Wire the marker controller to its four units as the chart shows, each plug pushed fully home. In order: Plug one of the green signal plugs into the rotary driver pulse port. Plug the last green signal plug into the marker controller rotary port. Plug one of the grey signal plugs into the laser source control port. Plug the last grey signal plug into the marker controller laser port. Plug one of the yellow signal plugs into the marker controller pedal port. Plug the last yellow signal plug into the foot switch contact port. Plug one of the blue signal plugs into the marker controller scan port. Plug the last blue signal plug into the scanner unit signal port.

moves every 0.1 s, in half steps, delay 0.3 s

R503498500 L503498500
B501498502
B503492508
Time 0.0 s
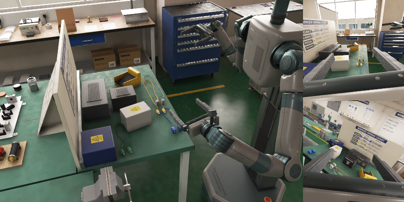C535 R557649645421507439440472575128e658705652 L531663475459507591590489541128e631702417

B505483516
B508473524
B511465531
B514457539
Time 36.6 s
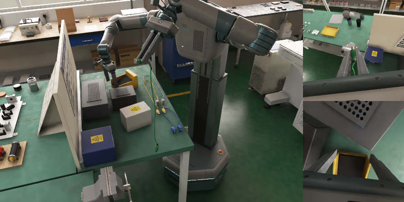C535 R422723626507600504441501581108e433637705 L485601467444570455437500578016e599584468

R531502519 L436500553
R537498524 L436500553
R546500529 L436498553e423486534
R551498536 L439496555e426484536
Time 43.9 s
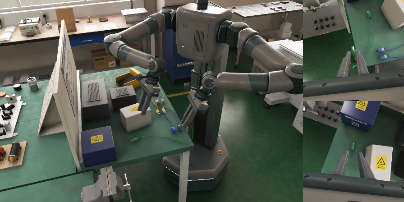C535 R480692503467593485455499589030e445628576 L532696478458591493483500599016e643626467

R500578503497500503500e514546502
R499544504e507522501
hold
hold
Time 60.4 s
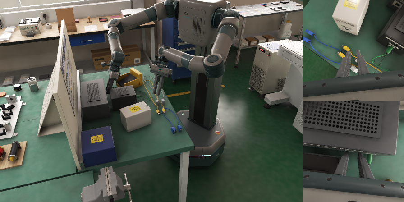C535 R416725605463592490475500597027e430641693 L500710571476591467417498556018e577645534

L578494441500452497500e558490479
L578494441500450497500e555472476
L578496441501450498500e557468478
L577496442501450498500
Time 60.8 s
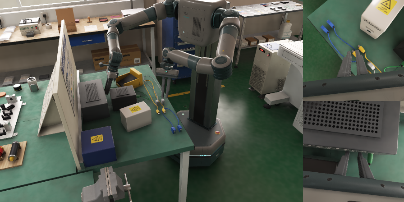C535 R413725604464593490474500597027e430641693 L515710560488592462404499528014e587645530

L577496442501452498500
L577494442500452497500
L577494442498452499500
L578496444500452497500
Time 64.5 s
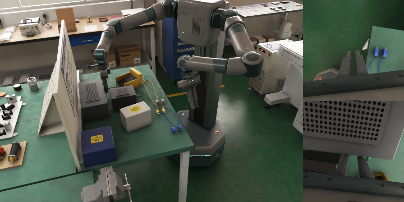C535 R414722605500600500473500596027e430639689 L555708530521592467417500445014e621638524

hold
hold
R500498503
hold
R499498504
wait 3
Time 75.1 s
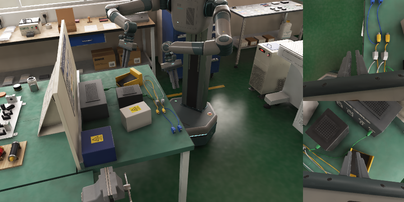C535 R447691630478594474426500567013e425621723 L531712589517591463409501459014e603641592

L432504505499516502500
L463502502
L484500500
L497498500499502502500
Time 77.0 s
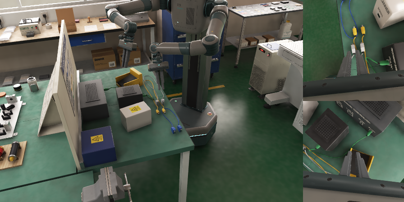C535 R447691630478594474426501567013e425621724 L509714590510590459403500476014e584642597

L512544452
L508546470
L505544486
L504538495e492516506
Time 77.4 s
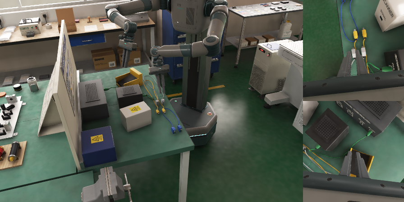C535 R447691630478594474426501567013e425621724 L511718583511591459403500475014e587643597

L501524498
L503512503
L509502505
L519502506500500500500
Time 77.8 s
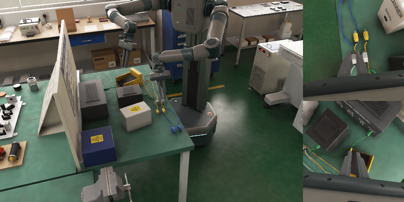C535 R447691630478594474426501567013e425621724 L512725579511591460403500475014e588647597

L527504508
L532508509
L533508511
L532508509
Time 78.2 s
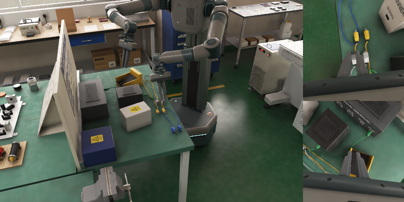C535 R447691630478594474426501567013e425621724 L513727579510591459403500475014e589647597

L530510508
L526514507
L516500509
L505480512500500500515
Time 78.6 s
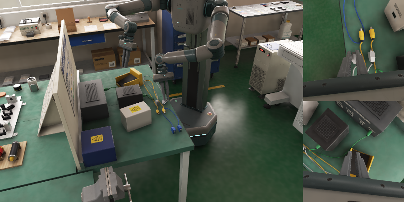C535 R447691630478594474426501567013e425621724 L517728581510591459403500475014e593648596

L493464523
L484462537500500500525
L475470553
L471476560
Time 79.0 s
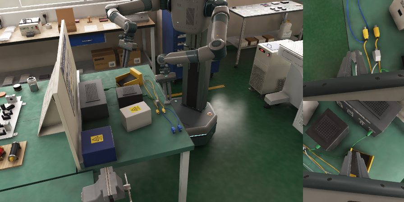C535 R447691630478594474426501567013e425621724 L521729582510591459403500475026e596648596

L473482559
L479486545
L488490529
hold
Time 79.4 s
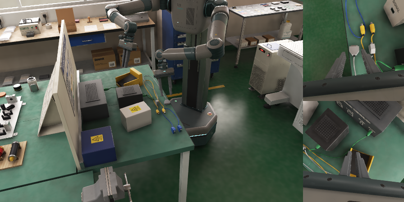C535 R447691630478594474426501567013e425621724 L517724589510591459403500475051e591647596

hold
hold
L506508487503504500500
L512520471507510501500
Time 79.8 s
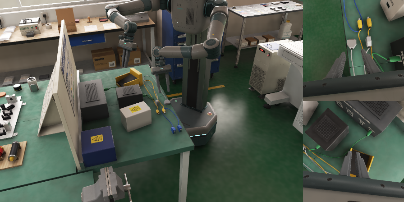C535 R447691630478594474426501567013e425621723 L514722595510591459403500475051e587648598

L521534452511516502500
L525540444513520503500
L519546450510516504500e539504492
L513548466506510502500e523512498
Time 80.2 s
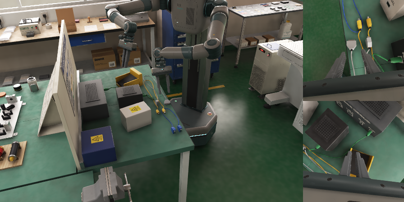C535 R447691630478594474426501567013e425621724 L515724592509592461402501478051e589648597

L506544484
L504538493
L501524498
hold
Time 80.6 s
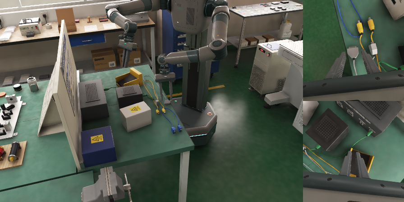C535 R447691630478594474426500567013e425621724 L518732584505594466401500487051e596649596

hold
hold
L502498501500500500460
L502498501500500500460
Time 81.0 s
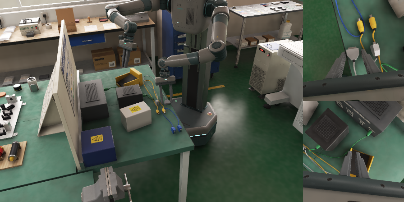C535 R447691630478594474426501567013e425621724 L518736584505594466401500487051e596651596

L502498501500500500460
L502498501500500500490
L502498501500500500490
L502498501500500500490
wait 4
R519506487500490500500 L502478504500502500500
R538514472501480498500 L502456501500504500500
R563526452503468500500 L503438479499512502500
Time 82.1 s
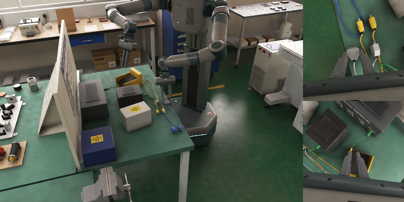C535 R447691630478594474426501567013e425621724 L518736584505594466401500487038e596651596

R577532440503460500500 L509434447499518502500
R589538432503454500500 L516436415496526502500
R590538430503452500500 L517440395496532502500
R590538430504452498500e550518424 L518442385496536502500
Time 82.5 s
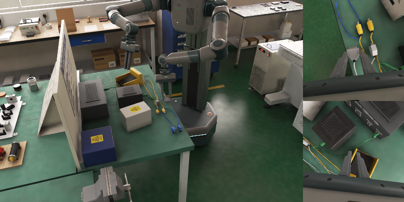C535 R453693625481594473418500557013e426622720 L518730582503594465400500491038e598648595

R589538432504452498500e553520427 L518442383496536502500
R589538432503452500500 L519440381493536502500
R590538433503450500500 L518442383493536502500
R589538432501450498500 L518442383493536502500
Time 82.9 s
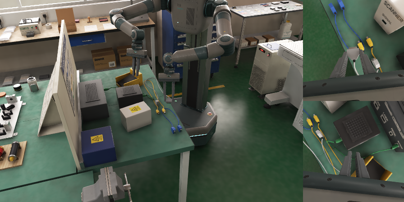C535 R468700613489595472406499533013e434626708 L521720565496593464400500509038e606641592

R589538432501452498500 L518444383493536502500
R588538433503452497500 L516444387495536503500
R585536436503454500500 L516448397496534502500
R571528446501460498500 L513456416496528502500
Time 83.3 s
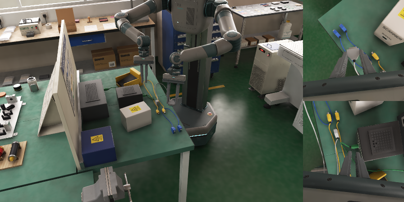C535 R483707601498596472400499505013e444630696 L524711545488592463404499530038e613634590

R557522459501470498500 L507466440494520500500e493484499
R531512479500482500500 L505478467
hold
hold
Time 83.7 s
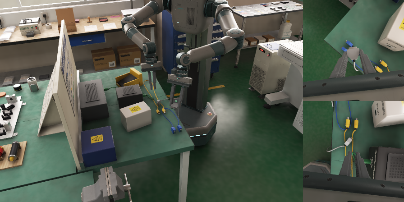C535 R497713590506597475402500479013e456635685 L527703527480591464412499547038e616630589

R500498503
hold
hold
hold
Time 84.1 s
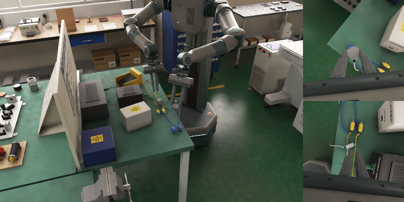C535 R500715588507597475404500474013e461636682 L527702524479591463413500549038e616628589

hold
R499496504 L498496506
hold
hold
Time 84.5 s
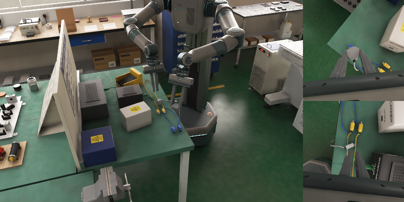C535 R500715588507597475404500474013e461636682 L527702524479591463413500549038e616628589

hold
hold
hold
hold
